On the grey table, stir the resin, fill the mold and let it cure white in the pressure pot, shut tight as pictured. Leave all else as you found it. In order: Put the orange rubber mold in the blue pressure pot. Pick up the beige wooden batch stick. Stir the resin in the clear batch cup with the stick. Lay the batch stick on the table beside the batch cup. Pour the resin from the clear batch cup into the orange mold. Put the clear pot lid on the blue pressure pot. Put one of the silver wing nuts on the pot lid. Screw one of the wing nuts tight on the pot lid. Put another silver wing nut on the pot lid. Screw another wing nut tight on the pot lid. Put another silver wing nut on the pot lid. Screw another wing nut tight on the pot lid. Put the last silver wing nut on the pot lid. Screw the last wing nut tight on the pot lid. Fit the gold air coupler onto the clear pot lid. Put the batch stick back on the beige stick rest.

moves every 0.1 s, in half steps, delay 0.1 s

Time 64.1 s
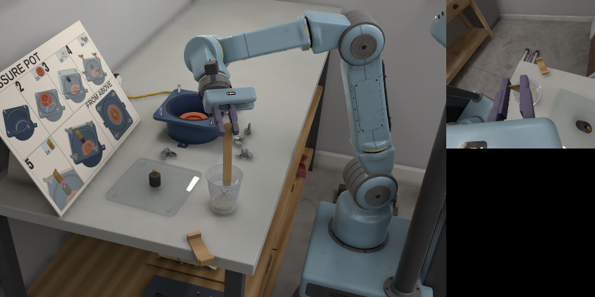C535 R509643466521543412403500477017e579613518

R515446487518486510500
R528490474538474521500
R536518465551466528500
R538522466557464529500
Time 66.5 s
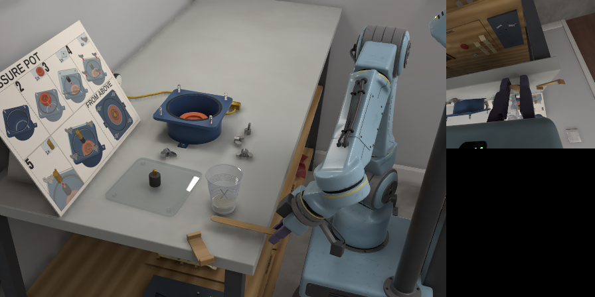C535 R534691440448584516471500404017e589613501

R500516500
hold
hold
hold
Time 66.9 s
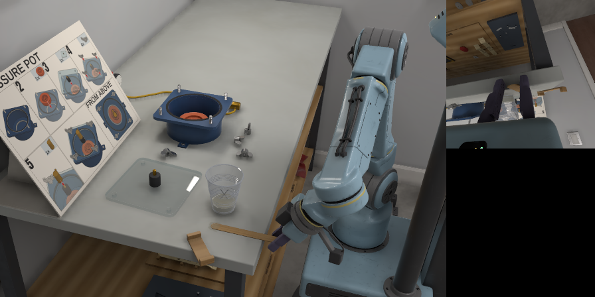C535 R534694440448584516471500404027e587614499

hold
R507478495
R512454492498500498500
R506430499495504487500
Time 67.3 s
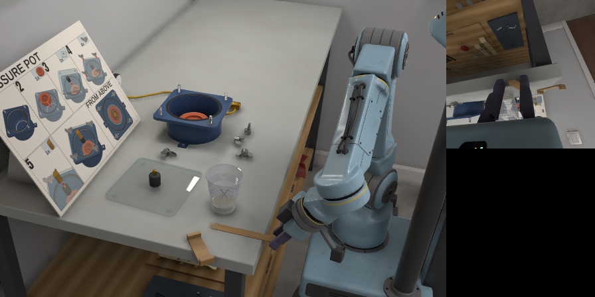C535 R535691439449584516471500404027e588614500

R493416513488512471500
R477408530480520452500
R463414539474524441500
R452430542469526438500
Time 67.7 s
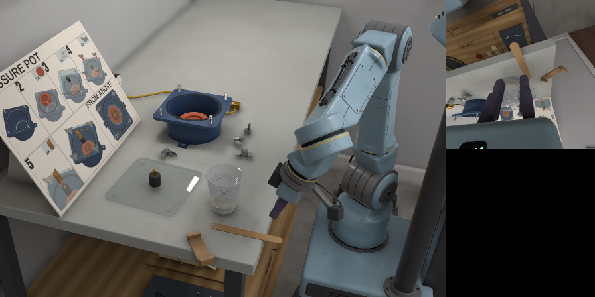C535 R534676442468594512463499407027e590612505

R449446544465526437540
R444468547461526438540
R442486549458526441540e433518508
R438494550455526443537
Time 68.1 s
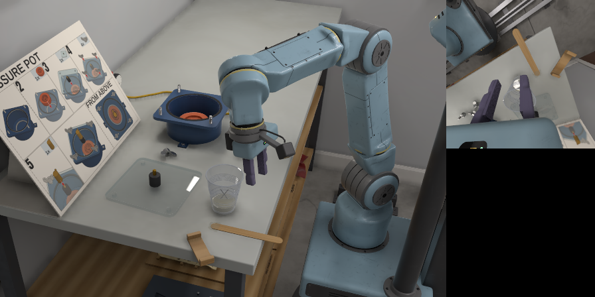C535 R522663452519597484442498418041e580614508

R436496549453526444500
R434494549450526448500
R434494549448526449500
R434498549447526453500
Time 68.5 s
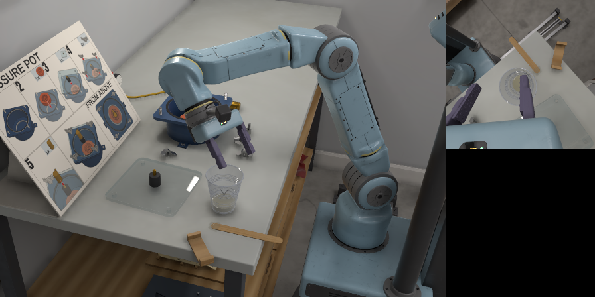C535 R508661462547571447427498432072e564619512

R439508546450524458500
R456538531466516470500
R473568519480510481500
R488576508490504492500
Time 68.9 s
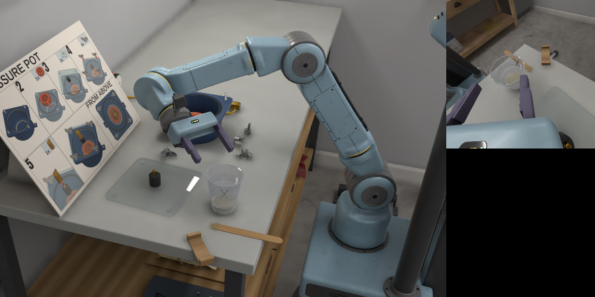C535 R497666470552538423417500444072e550626520

R495568503497502497500
R500540500
hold
hold
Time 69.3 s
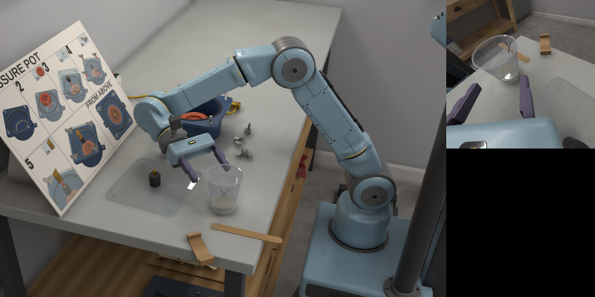C535 R496677471552534421416500445072e545630521

hold
R515508481
R527518461
R536522451
